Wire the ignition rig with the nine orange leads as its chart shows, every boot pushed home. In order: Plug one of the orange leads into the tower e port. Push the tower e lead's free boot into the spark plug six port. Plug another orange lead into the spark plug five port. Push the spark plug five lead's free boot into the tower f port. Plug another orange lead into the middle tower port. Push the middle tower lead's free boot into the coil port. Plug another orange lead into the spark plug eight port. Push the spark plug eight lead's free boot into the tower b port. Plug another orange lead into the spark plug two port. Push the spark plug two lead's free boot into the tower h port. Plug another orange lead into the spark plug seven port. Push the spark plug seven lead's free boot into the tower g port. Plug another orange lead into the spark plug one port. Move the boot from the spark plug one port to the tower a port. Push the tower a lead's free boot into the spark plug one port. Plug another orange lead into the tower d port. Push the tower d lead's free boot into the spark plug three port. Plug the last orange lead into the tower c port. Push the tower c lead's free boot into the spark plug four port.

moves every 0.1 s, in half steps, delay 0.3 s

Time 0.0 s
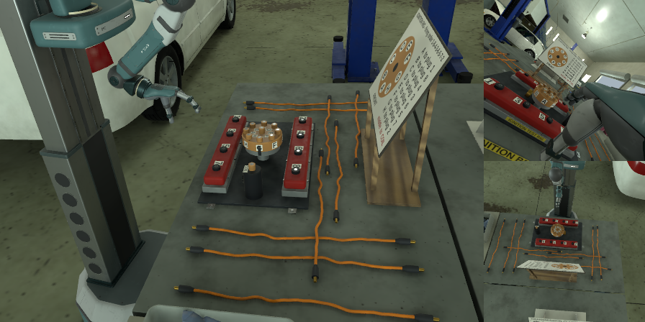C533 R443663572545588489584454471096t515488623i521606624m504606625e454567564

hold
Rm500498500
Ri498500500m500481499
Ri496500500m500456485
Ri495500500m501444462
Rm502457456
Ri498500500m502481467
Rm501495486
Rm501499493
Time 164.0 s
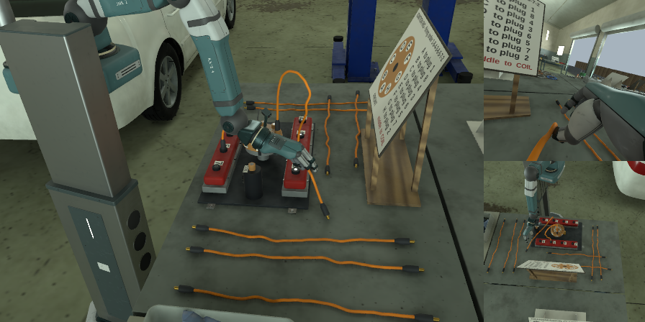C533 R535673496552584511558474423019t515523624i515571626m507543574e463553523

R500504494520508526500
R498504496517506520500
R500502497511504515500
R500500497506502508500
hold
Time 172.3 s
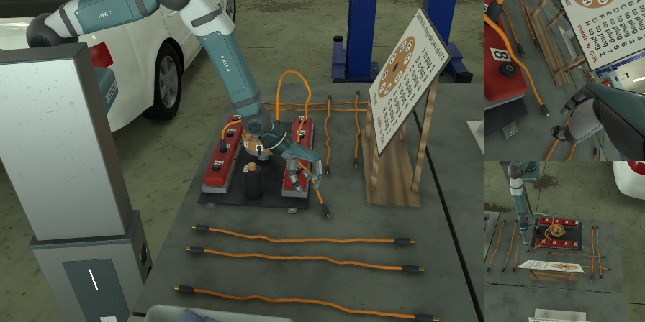C533 R535682485508596473598497518015t515525624i515568625m507543574e464550497

R511530497499498499500
R503516500
hold
hold
hold
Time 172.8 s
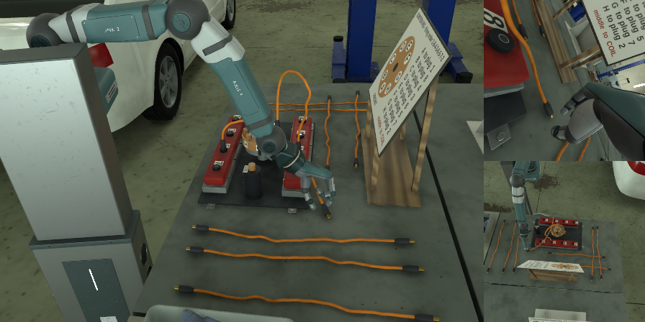C533 R542694482509595469598498522015t515525624i515568625m507543574e467567496

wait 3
R509502508500498500500
R517508518500496500500
R520520523499496499500
R518532522499496499500
R512532514
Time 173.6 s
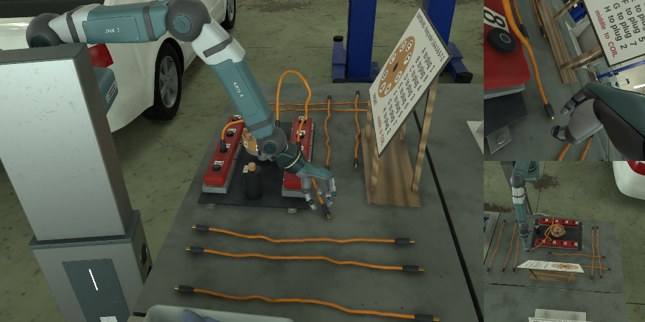C533 R544695484510595469597497523015t515525624i515568625m507543574e467568497

R503526505
R500514503
R500504503500500500500
hold
hold
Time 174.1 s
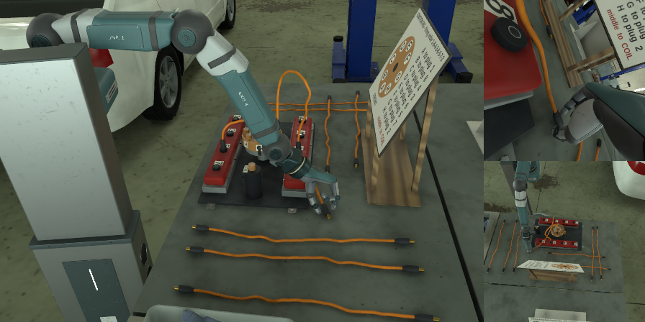C533 R546701487511595469597497525015t515525624i515568625m507543574e468575498

Rt500505500i500496500
hold
Ri500496500
Rt500504500i500495500
hold
Rt500503500i500495500
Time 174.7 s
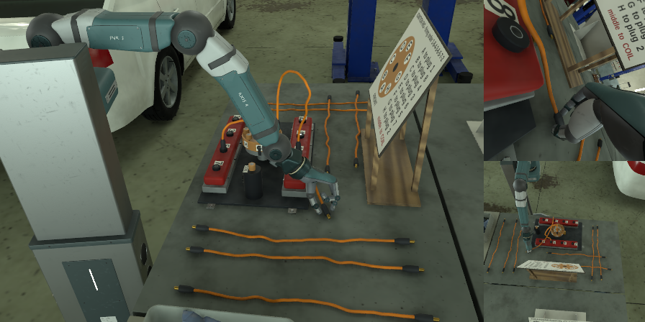C533 R546701487511595469597497525011t515528624i515566625m507543574e468576499

Rt500503500i501495500
Rt500499500i500499500
Rt501511497i502488496m500500499
Rt502524491i504477490m500500497
Rt504532485i506470484
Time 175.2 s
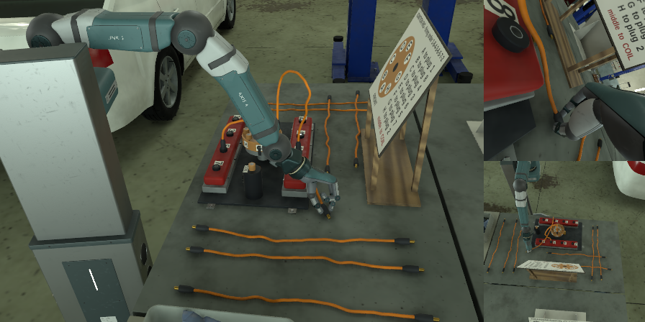C533 R546701487511595469597497525005t515532624i516561626m507543574e468576499

Rt504531486m500500497
Rt504524490i505475489m500500497
Rt502517494i503483493m500500497
Rt502513496i502486495m500500497
R500502500m500500497
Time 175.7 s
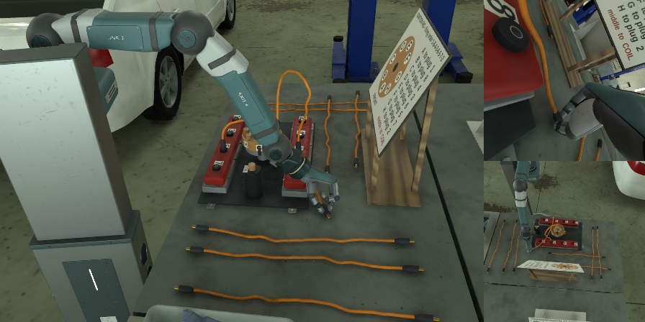C533 R546701487511595469597497525001t515535624i516558625m507543571e468576499

Rm500500497
hold
R500504500t502517494i503482493m500500497
Rt503521492i504479491
Rt503524491i504476490m500501498
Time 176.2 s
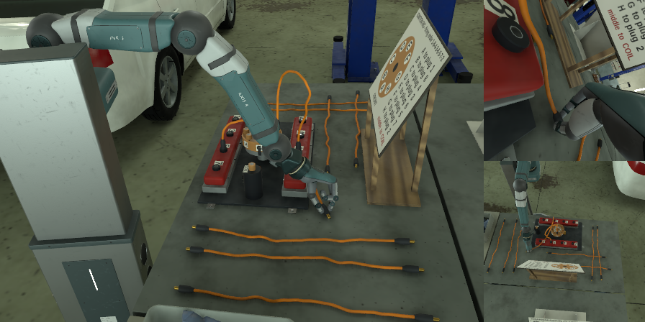C533 R546701487511595469597497525003t515534624i516559625m507544566e468576499

Rt504527489i505474488m500501498
Rt504529487i504471485
R500504500t505530486i504469484
hold
hold
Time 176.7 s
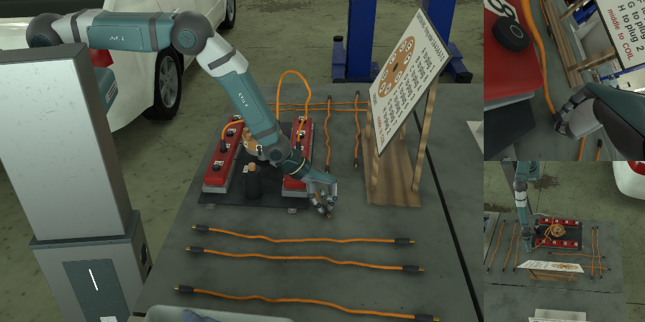C533 R546701487511595469597497525002t515535624i518559625m507545563e468576499

hold
hold
hold
hold
hold
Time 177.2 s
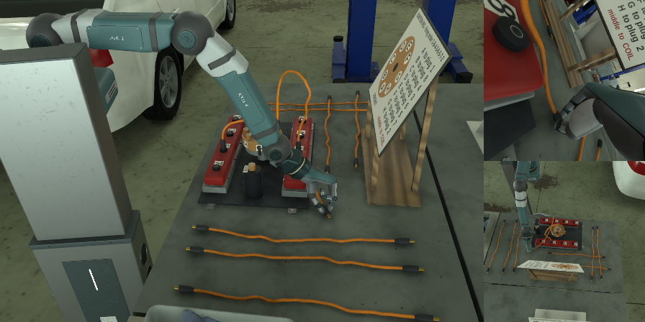C533 R546701487511595469597497525002t514535623i516559625m507545563e468576499

hold
hold
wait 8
R499492501
R497478503501502499500
R496456507507506495500t506527488i506472486
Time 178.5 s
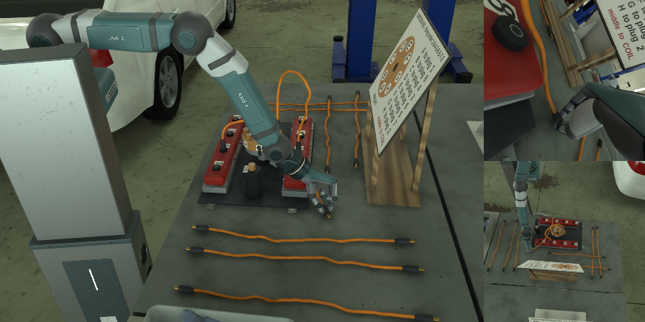C533 R546701487511594469597497525002t514535623i516559625m507545563e468576499

R489442515512512495500t505520493i504479491m500501499
R477438528524522492500t504512496i502486495
R461438543533532490500t504516494i503482493
R442438558543536488500t503520492i502479491
R429440570548538489500t503523491i505476490m500499501
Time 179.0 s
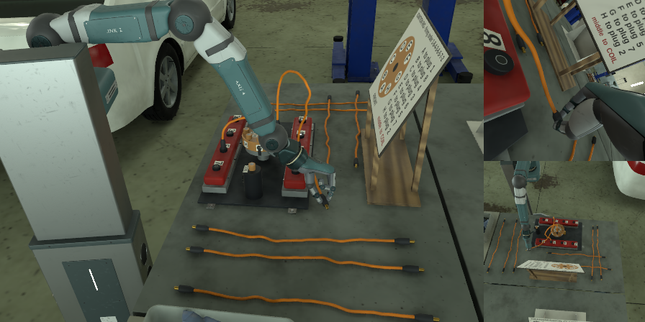C533 R544691491513596477598491516003t516534624i517559625m507546562e467564500

R419444578549536490500t502526489i505474487
R418448582552534490500t502529487i506471485
R423458589555532490500t503530486i507469484
R429466597557530487500i506470484
R442476606560526484500
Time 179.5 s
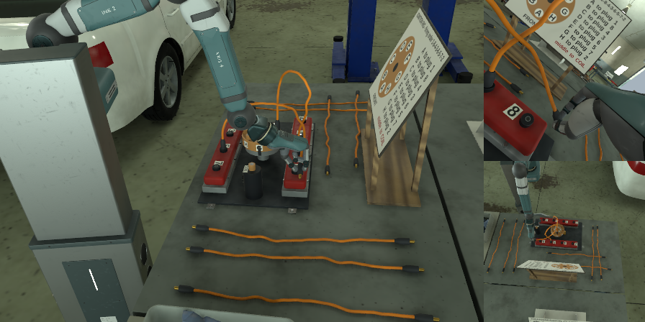C533 R526675510521597513596482478002t517535624i516558625m507545562e463545507

R456484609561522483500
R474482603556516486500
R487476596550510489500
R492482581542506492500t502527488i506472486
R495494565532504494500t502528487i506471485
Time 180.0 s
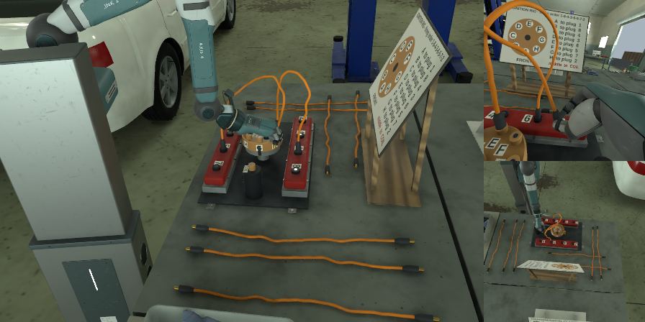C533 R514667536540576551586489450001t518535624i516558625m507545562e462545520

R498508541520502496500t502530486i506470484
R500518521510500498500t501523491i505475489
R499514507t499516494i503482493m499501499
Rt499512496i502486495
hold
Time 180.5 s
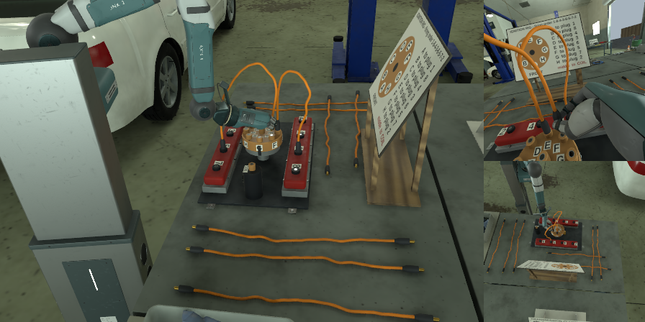C533 R513666550545560567584498445002t517535624i516558625m507545562e462549528

Rm500500501
hold
hold
R500500500
hold
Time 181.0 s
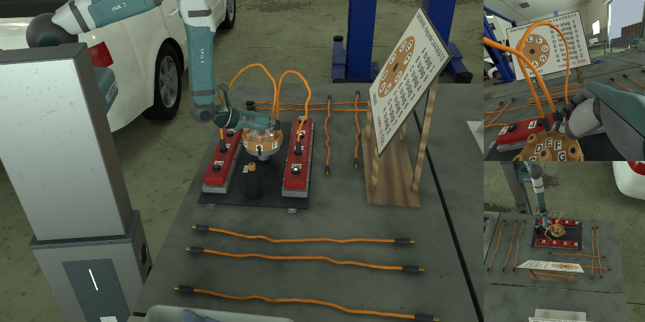C533 R513667551545559567584498445003t516534624i516559625m506545562e463551529

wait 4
R497504497503502503500
R494508495506504505500
R495510493506504505500
R498508496
R500506500
